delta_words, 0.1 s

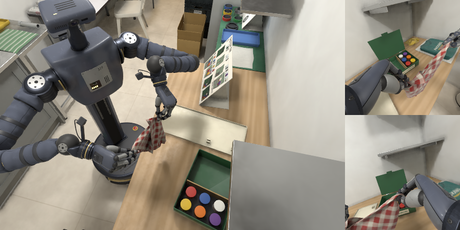R -143 659 310, 78 52 35, 54 -29 -79, 0, tips 16 39 125, 25 48 125, 6 48 126, -10 43 56, -22 42 51. L -53 693 494, -27 90 -34, -75 3 66, 0, tips 15 -37 125, 26 -46 124, 6 -47 125, -10 -43 56, -22 -41 51. Base. Camera 1002, 0 81 59, 100 0 0

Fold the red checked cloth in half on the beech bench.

R up 36 away 1 tipnear 1 ccw 4 tipleft 7 open 1t501524490i496490496m499489493r500500500l500500500 L left 6 down 4 near 16 tipnear 4 ccw 1 tipleft 4t504469485i494510496m499514492r500500500l501501501 B500500500
